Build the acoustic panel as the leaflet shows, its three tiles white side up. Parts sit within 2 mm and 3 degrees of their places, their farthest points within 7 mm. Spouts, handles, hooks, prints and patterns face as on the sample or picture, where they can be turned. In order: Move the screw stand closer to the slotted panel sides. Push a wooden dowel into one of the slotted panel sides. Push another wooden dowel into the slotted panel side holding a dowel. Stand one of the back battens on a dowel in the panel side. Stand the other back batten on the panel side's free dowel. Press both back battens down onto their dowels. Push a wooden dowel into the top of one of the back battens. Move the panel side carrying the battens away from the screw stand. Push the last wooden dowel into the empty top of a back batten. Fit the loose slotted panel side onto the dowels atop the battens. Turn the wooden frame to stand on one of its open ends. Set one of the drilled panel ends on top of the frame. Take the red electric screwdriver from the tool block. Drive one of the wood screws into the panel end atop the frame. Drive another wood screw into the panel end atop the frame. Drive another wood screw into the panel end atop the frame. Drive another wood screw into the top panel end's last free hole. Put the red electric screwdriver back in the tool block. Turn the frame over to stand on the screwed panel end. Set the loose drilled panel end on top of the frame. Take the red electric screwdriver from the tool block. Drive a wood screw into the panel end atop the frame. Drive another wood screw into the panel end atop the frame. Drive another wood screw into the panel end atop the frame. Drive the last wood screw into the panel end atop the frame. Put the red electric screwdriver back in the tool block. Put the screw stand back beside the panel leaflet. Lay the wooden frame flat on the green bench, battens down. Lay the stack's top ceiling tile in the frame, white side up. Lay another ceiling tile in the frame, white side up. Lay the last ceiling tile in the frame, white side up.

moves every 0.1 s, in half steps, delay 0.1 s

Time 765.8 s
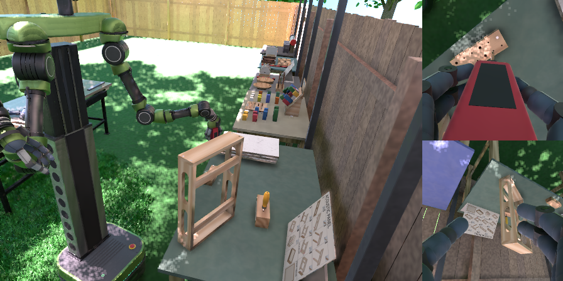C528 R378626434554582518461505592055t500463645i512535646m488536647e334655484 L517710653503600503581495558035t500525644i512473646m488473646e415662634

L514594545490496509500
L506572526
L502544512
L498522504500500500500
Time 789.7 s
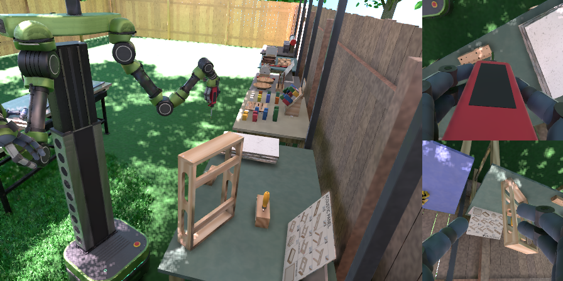C528 R363626444556582510476505597055t500463645i512535646m488536647e325655502 L516649672500600500575500566035t500525644i512473646m488473646e445655649

B501557428
B502561423
B502565419
B503567416
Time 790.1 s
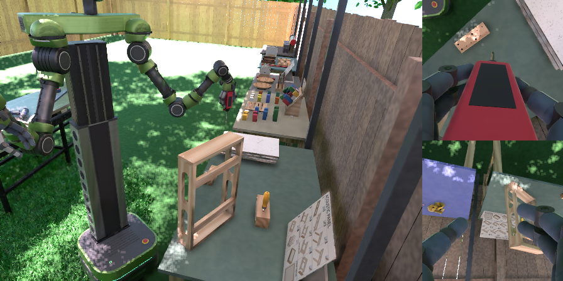C528 R344626461557582498496505600055t500463645i512535646m488536647e320655527 L541649653500600500587500549035t500525644i512473646m488473646e468655645

B503568413
B503568413
B502568414
B502567416
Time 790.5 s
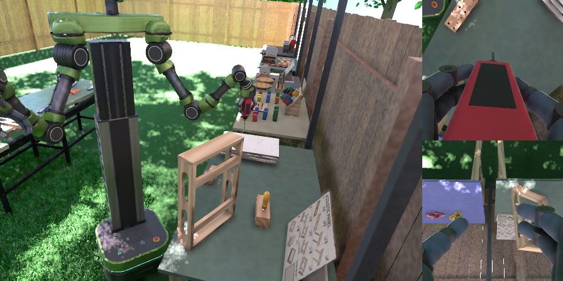C528 R327626487555582484521505598055t500463645i512535646m488536647e319655556 L565650625500600500596500527035t500525644i512473646m488473646e492654634

B502564418
B502561422
B502557428
B501552435
